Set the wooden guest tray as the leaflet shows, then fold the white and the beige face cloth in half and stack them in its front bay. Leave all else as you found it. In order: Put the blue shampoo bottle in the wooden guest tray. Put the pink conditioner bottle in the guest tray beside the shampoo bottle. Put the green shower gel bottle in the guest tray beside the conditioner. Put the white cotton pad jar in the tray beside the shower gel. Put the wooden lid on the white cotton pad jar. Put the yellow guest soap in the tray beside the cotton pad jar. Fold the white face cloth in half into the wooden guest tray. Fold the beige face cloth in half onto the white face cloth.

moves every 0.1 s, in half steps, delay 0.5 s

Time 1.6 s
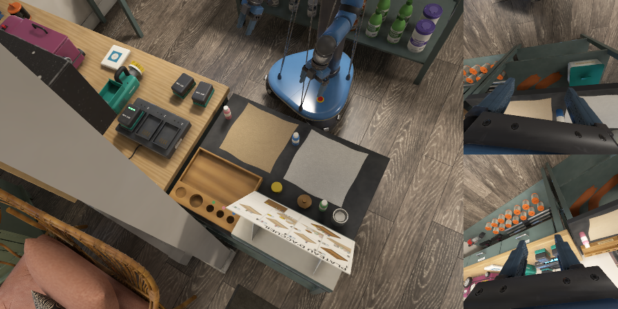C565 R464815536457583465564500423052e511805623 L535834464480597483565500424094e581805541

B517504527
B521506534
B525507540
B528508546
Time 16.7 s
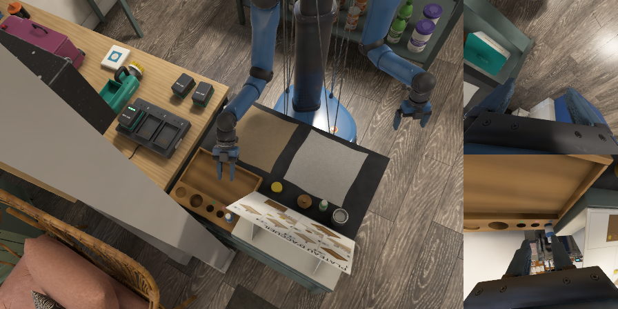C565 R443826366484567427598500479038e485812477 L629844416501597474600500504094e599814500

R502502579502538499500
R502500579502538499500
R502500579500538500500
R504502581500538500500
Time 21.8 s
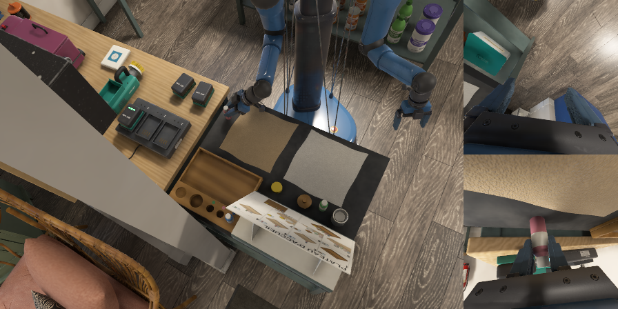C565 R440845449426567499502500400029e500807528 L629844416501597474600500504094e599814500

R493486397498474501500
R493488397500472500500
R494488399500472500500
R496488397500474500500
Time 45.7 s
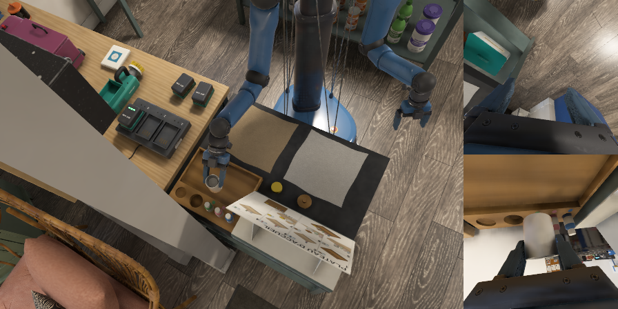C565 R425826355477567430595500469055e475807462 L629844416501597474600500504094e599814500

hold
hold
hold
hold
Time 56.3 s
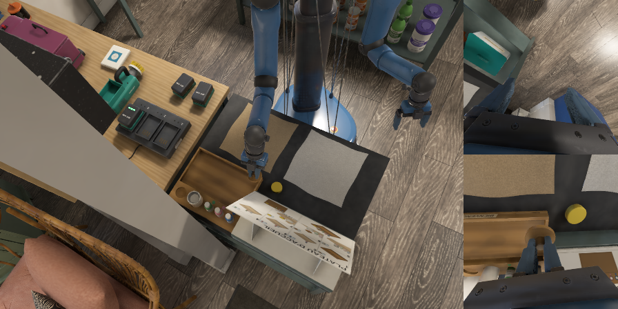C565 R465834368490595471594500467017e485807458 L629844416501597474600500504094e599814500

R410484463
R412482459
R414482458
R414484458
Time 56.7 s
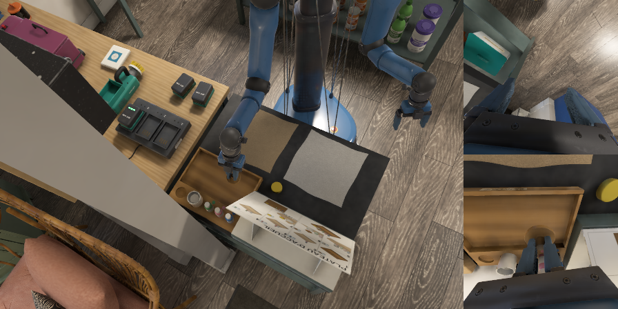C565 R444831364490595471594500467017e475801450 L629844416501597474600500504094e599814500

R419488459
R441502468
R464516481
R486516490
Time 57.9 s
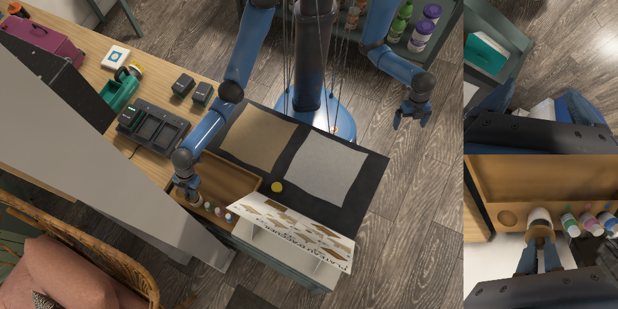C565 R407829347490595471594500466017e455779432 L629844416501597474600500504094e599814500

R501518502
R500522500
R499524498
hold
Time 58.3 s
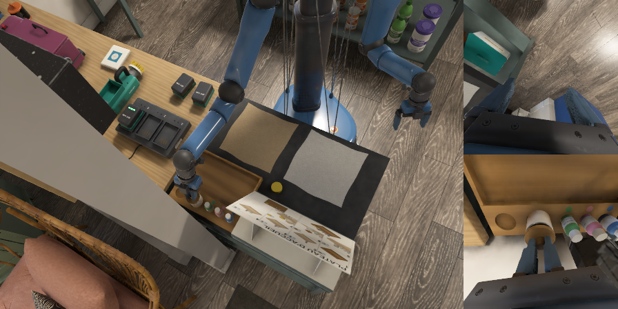C565 R408833347490595471594500467017e455780432 L629844416501597474600500504094e599814500

hold
hold
hold
R500514500
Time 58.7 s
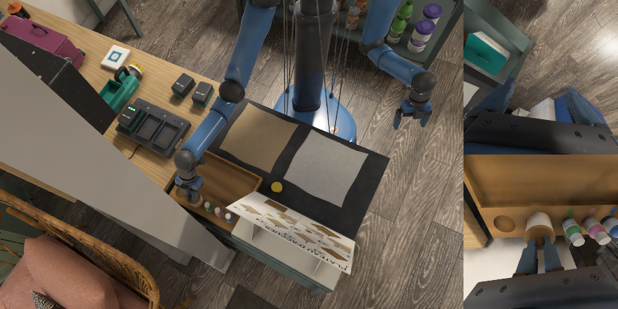C565 R408834347489595470594500466017e455780432 L630844416501597474600500504094e599814500

R500510500
R500504500
R500500500
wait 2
R500500500500500500540
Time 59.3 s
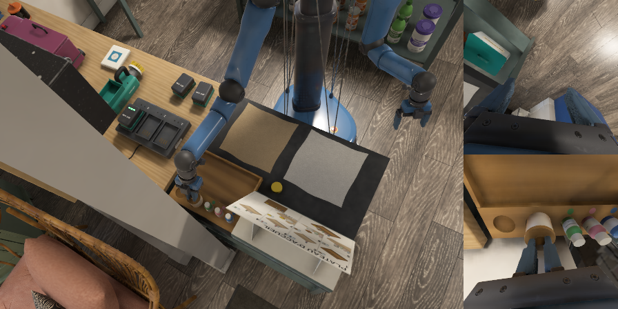C565 R408835347489595470594500466017e455780432 L630844416501597474600500504094e599814500

R500500500500500500540
R500500500500500500540
R500500500500500500540
R500498503500500500533
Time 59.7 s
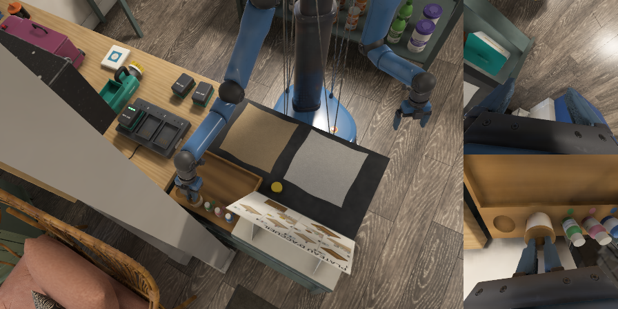C565 R408834347490595471594500466017e455780432 L629844416501597474600500504094e599814500

hold
R500500500
hold
R500496500
R501474502
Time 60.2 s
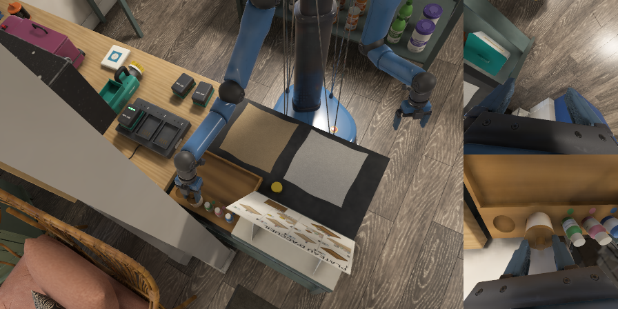C565 R408835347490595471594500467056e455780432 L629844416501597474600500504094e599814500

R507454507
R529454516500498500500
R555464525499498498500
R576480532497498500500
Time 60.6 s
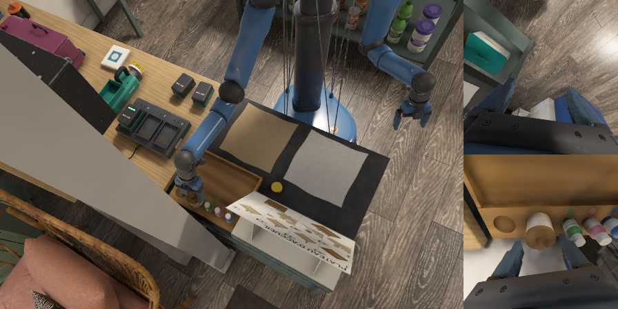C565 R408834347490595471594500466068e455780432 L629844416501597474600500504094e599814500

R592496536498496501500
R597504536498496501500
R598506534497498500500
R598508531497498500500
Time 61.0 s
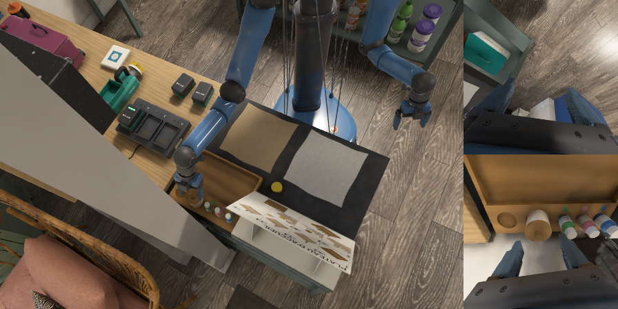C565 R412826349490595470594500467068e459785435 L629844416501597474600500504094e599814500

R599510528498498501500
R599514523498500501500
R599520518496500501500
R599524511496500501500
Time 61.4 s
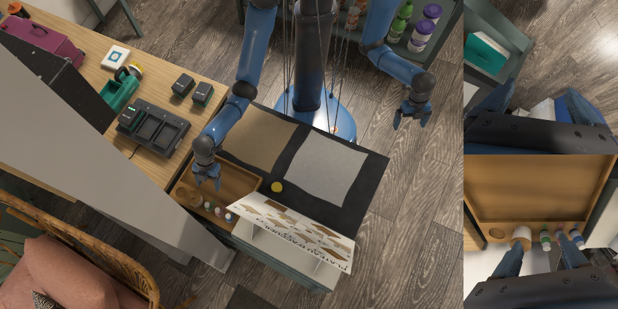C565 R432825357490594468595500469068e471798445 L629844416501597474600500504094e599814500

R598526506497502500500
R597528502497502500500
R595532499497502500500
R594534494497502500500
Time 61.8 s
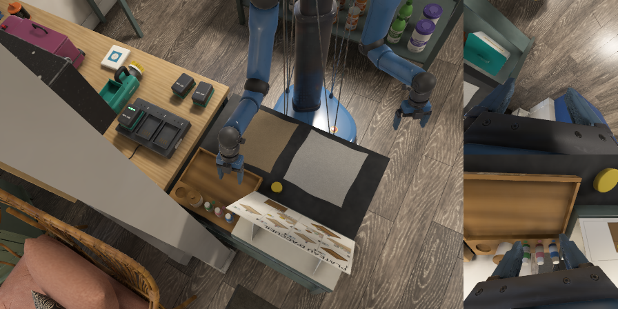C565 R454827362489593466595500469068e482805454 L629844416501597474600500504094e599814500

R587536492496502501500
R563538495
R533540498
R514524500
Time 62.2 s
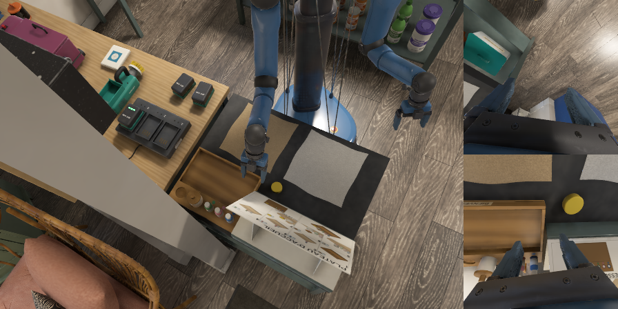C565 R475833364488592463595500468068e490808460 L629844416501597474600500504094e599814500

hold
hold
hold
R496520491
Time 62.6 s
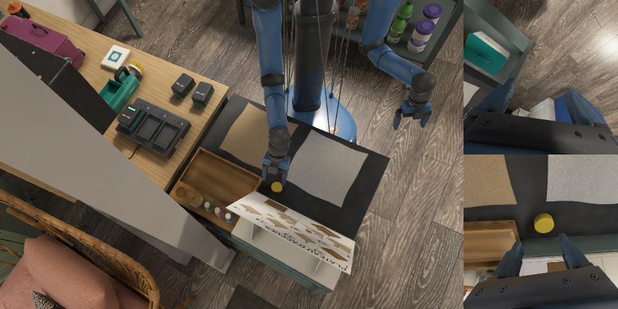C565 R492842362487591462594500467068e494809462 L629844416501597474600500504094e599814500

R493540483
R494544485
R497540490
R498524494
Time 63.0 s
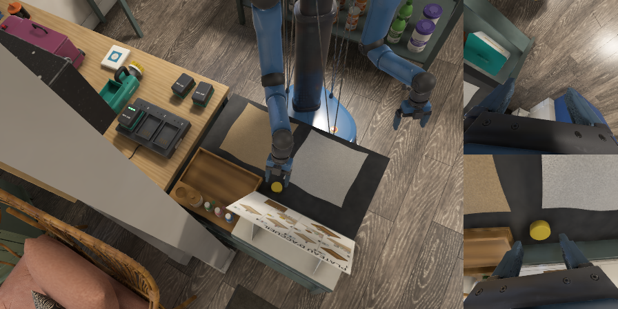C565 R493844362487591462594500467068e495809462 L629844416501597474600500504094e599814500

hold
hold
hold
R501500502500500500472
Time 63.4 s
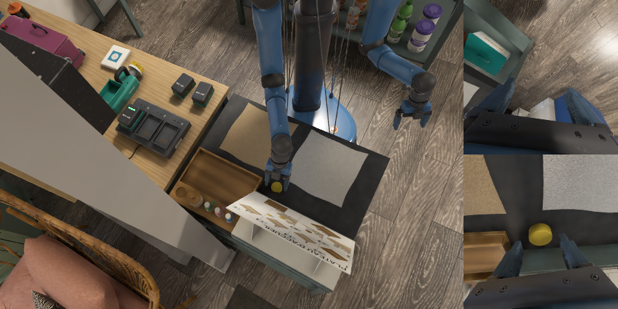C565 R492852359487592462594500467068e494808461 L629844416501597474600500504094e599814500

hold
hold
hold
hold
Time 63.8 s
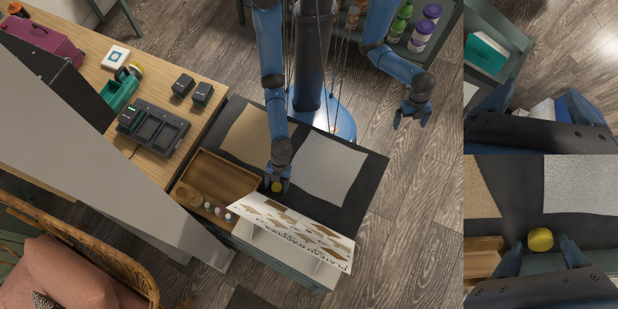C565 R492854359487591462594500467068e494808461 L629844416501597474600500504094e599814500

hold
hold
hold
R497474500500500500495
R490450503
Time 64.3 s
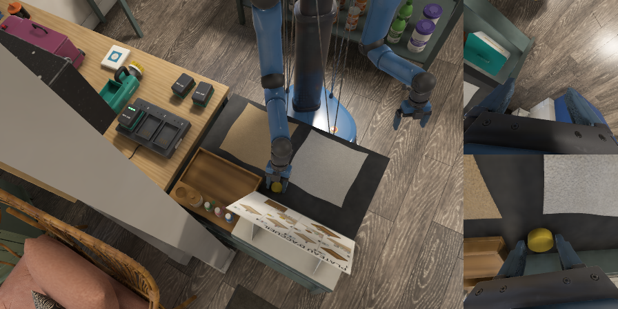C565 R492854359487591462594499467044e494808461 L629844416501597474600500504094e599814500

R463444514500502500500
R433450526500504500500
R414456534500504500500
R408460533501506502500
R403464530501506502500
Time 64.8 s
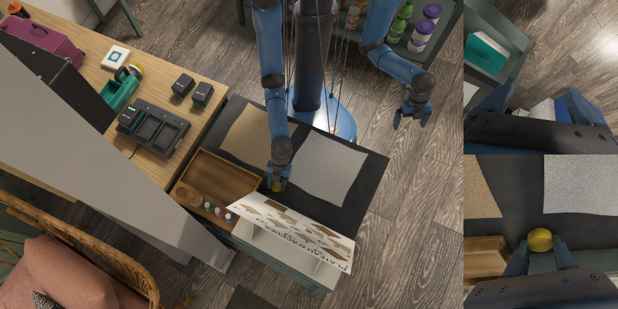C565 R491850359487591461594499467044e494808461 L629844416501597474600500504094e599814500

R403470525501506502500
R398478519500506500500
R396484513498506501500
R394490509500506503500
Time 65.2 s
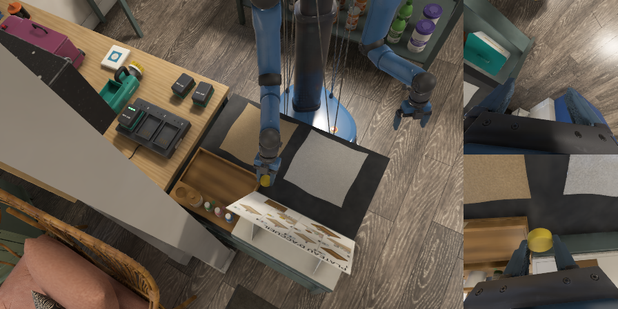C565 R476839365486591462594499465044e489809464 L629844416501597474600500504094e599814500

R394494507501506502500
R394496499500506500500
R395500494500506500500
R397504487
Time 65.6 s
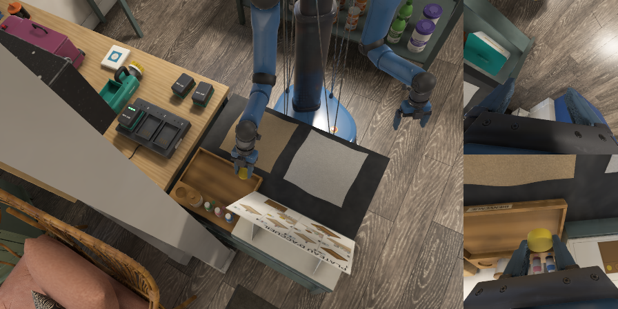C565 R454833370485591463592499461044e483809463 L629844416501597474600500504094e599814500

R397506480500504503500
R400510470500506503500
R403516461500506500500
R407518456500506500500
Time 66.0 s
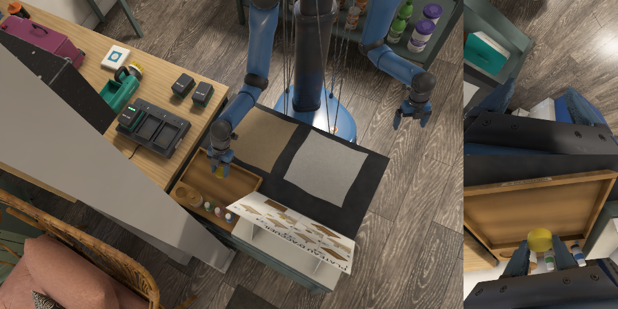C565 R430832370483591463590499457044e473805458 L629844416501597474600500504094e599814500

R414518455498504501500
R438526465498502501500
R465532478498502501500
R487520489
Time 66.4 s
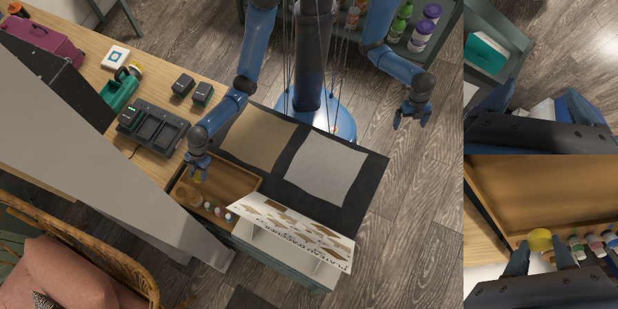C565 R407835365481592464589500453044e461796449 L629844416501597474600500504094e599814500

hold
R503500500
hold
hold
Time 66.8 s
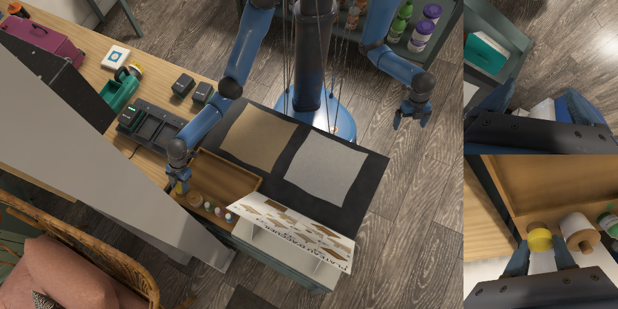C565 R391840357481592465587500451044e451785441 L629844416501597474600500504094e599814500

hold
R501504502
R502510503
R504516502
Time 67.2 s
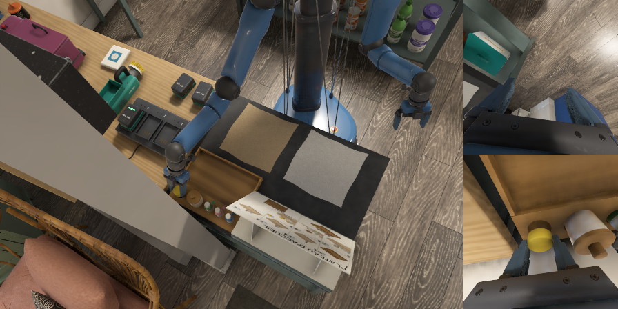C565 R390842356480591464587500451044e451785440 L629844416501597474600500504094e599814500

R503518500
R500520500
R500518500
R500510500
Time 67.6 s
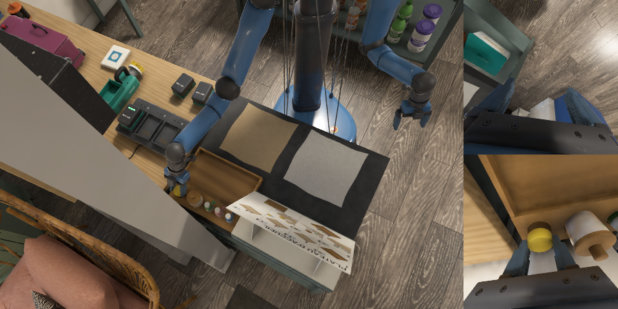C565 R390843357480591464587500451044e451785440 L629844416501597474600500504094e599814500

hold
hold
R500502500500500500511 L500500500500500500460
L500500500500500500460
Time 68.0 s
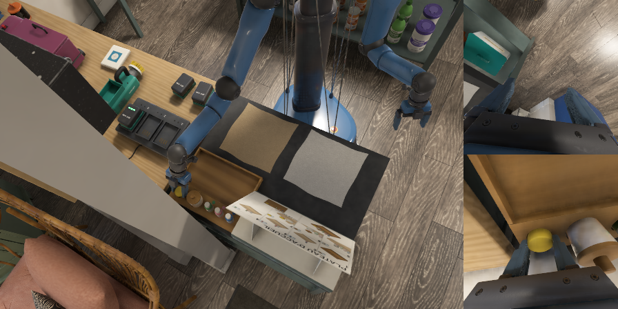C565 R390848357480591464587500451044e451785440 L629844416501597474600500504094e599814500

L500500500500500500460
hold
hold
L500498500500500500460
L500498500500500500469
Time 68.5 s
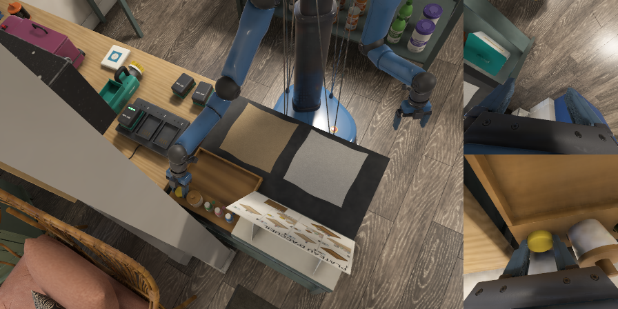C565 R390848357480591464587500451044e451785440 L629844416501597474600500504094e599814500

hold
hold
hold
R500486503
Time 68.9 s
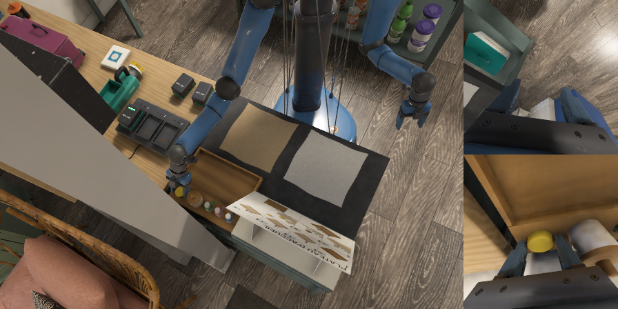C565 R390848357480591464587500451055e451785440 L629844416501597474600500504060e599814500

R502464506
R519454516501496502500
R546462531502486503500
R570480543503478505500
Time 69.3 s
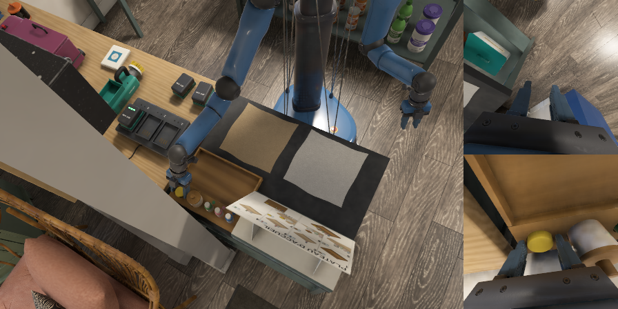C565 R390848357480591464587500451055e451785440 L629844416501597474600500504036e599814500

R585494550505472507500
R591504553506470505500
R593506554506470505500
R593506552506470508500
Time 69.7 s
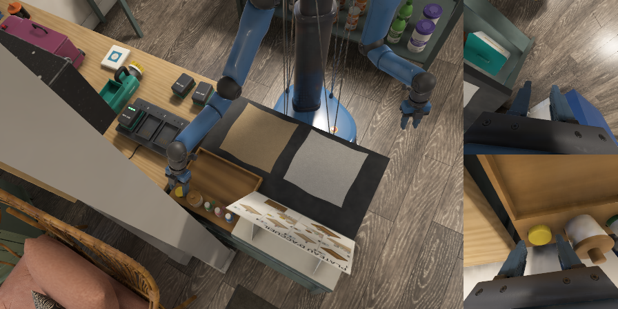C565 R393841359480591464588501453055e455791445 L629844416501597474600500504036e599814500

R594506549506470508500
R597506546506468505500
R599506543506468505500
R600506537506468505500
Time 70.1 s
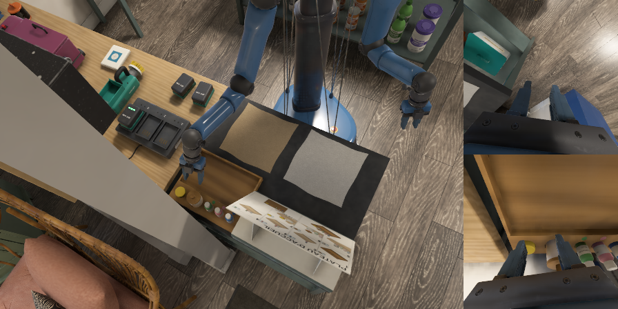C565 R412840370483592464596506473055e468803457 L629844416501597474600500504036e599814500

R601504531505468507500
R603504527505468507500
R605504523505468507500
R604504519505468507500
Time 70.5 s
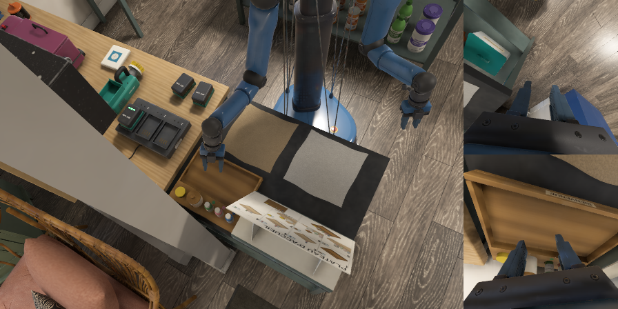C565 R433841381487592464599513496055e480810470 L629844416501597474600500504036e599814500

R605504516507468507500
R605504516507468507500
R605502513505470507500
R604502512503470505500
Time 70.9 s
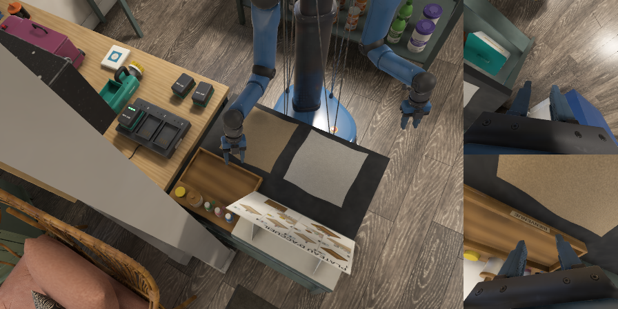C565 R455841388490593465596518520055e488813480 L629844416501597474600500504036e599814500

R603504510503470505500
R605504509505470507500
R606502508505468507500
R605502506506468505500
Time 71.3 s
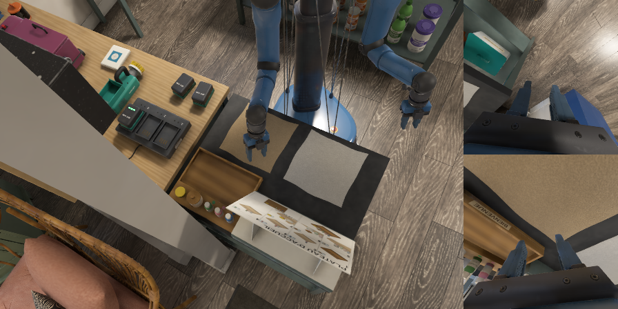C565 R479842391492594467587522543055e492814486 L629844416501597474600500504036e599814500

R603504507506470505500
R604504505503470505500
R605504506503470505500
R604502505503470505500
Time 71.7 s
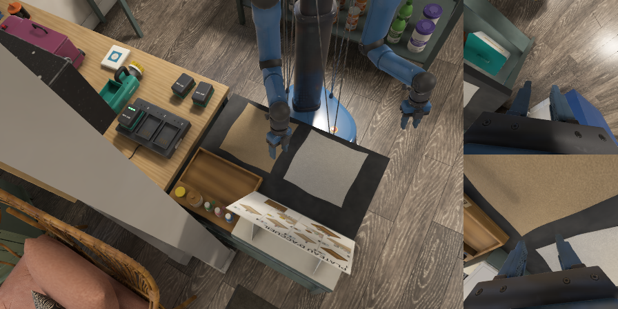C565 R502843394495595468574525563055e494814486 L629843416501597474600500504036e599814500

R604502505506470505500
R606502503506470505500
R606502503503470505500
R604502505503470505500
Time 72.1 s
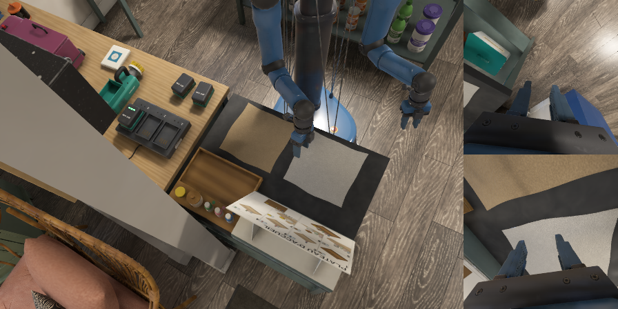C565 R525844395497596471556526579055e498813481 L629844416501597474600500504036e599814500

R604502505505470504500
R604502505505470504500
R601502504503472505500
R588502503503476505500
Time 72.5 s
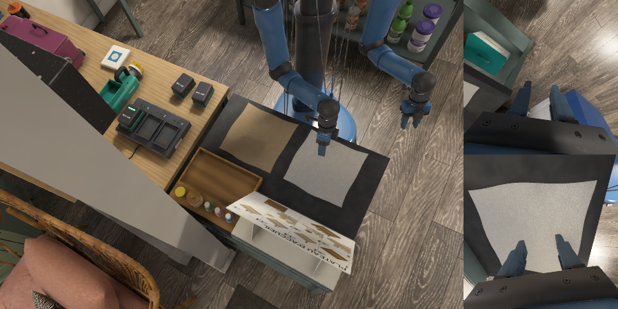C565 R549844396498597474535525590055e507811473 L629844416501597474600500504036e599814500

R567500504502480503500
R541500503501488502500
R517500500
R502500499502498499500
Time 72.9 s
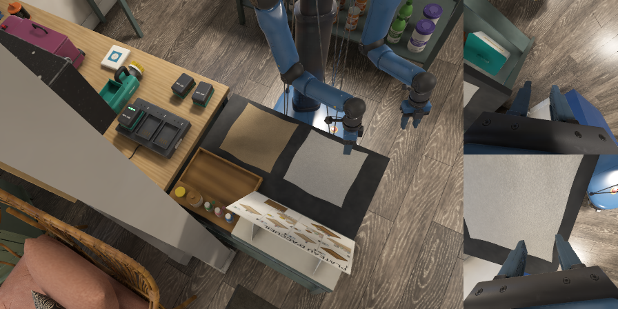C565 R572845397500597477512523597055e520806466 L629844416501597474600500504036e599814500

hold
hold
L500500500 B499500497
B499499487
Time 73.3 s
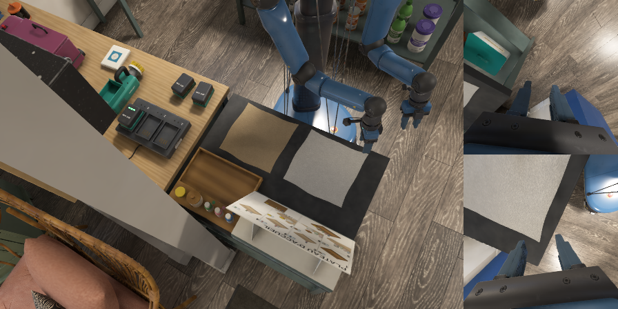C565 R585845398499598479499521598055e526802463 L630844416501597474600500504036e599814500

R498498501 B498498473
B497496459
B497495448
B496495440
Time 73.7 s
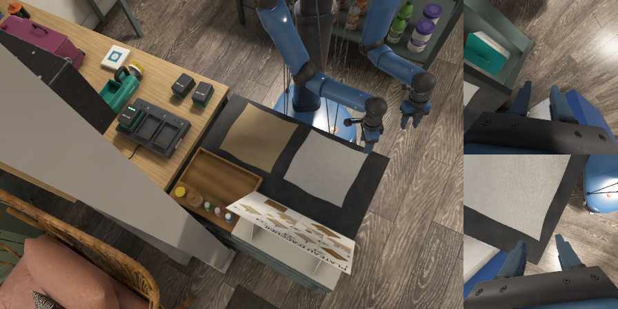C565 R585845397500598479499521598055e526802463 L629844416501597474600500504036e599814500

B495495433
B495494429
B495494429
B495495431
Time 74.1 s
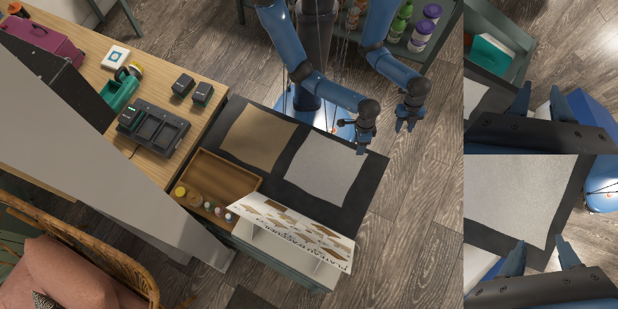C565 R572845395498598479508521597055e518802466 L618844409498597474600500494036e595814495

B496495435
B496496443
B497496454
B498497465
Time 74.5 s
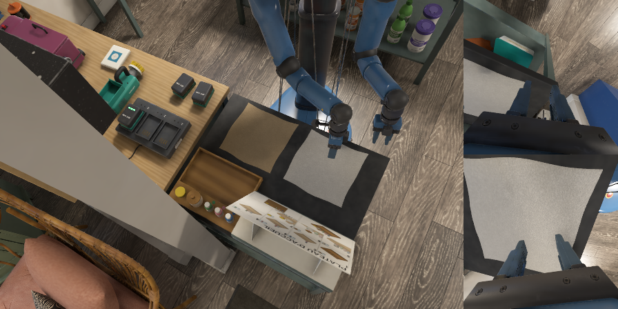C565 R544845394494598480528521594055e506802476 L592844398493597475596500473036e587814487

B499498478
hold
hold
R502500499500500500482 L502500499500502500500 B500500500
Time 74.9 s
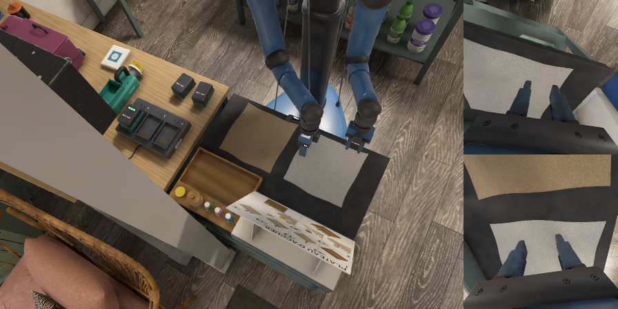C565 R519845399490598482546521587055e498802485 L567844394489597477590500456036e580814482

R503500498 L502500496499508498500
R506500498 L503500490498516497500
R508500497 L504502485498526494500
R508502497 L504504482497534492500
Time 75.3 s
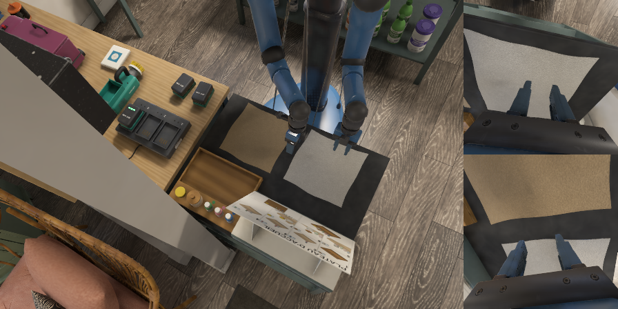C565 R512845401489598482550521584055e496802487 L559843393487597477587500451036e578814481

R508502497 L506504481497536492500
R509502496 L508502480497536492500
R509502496 L507502483497536492500
R508502497 L507502483496536491500
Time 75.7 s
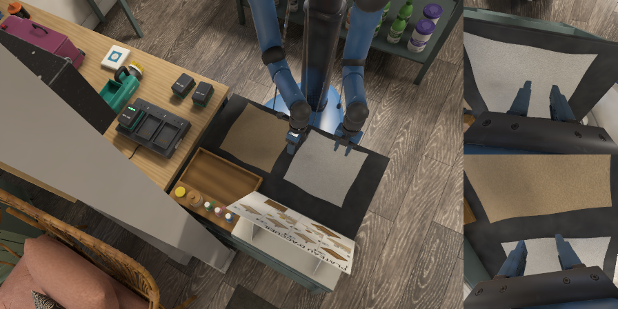C565 R513845401489598482550521584049e497802487 L560844391487597477582498443036e577814479

R506502498 L506502481496536491500
R506500498 L506502481497536492500
R507500495500498500500 L506504481497534492500
R508502494 L507504483495534493500
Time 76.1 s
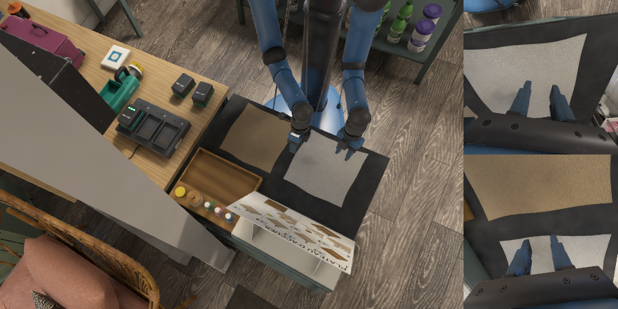C565 R514846400489598482550521584037e497801486 L561845387487597479563492423036e577814474

R508502497 L507502483495536493500
R508500497 L508502480496536491500
R508500497 L506502481496536491500
R506502498 L506502481497536492500
